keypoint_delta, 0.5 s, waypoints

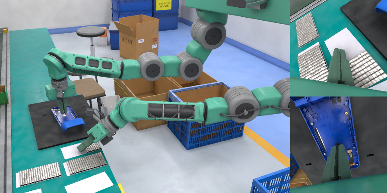R -342 647 1073, 0 100 0, -88 0 -48, 3. L -236 657 837, -77 62 -16, 19 45 87, 0. Base. Camera 664, 0 46 89, 100 -1 0

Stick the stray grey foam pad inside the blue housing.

R503515500497501497504501502 L502508500502502500502502500 B500500500
